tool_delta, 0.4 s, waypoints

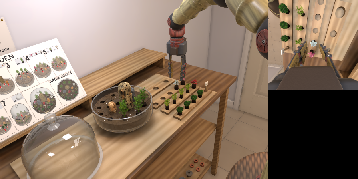R 172 538 1027, 0 100 -1, -86 0 51, 47. Camera 644, -5 51 86, 100 9 0

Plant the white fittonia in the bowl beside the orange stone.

R498501537500499501500
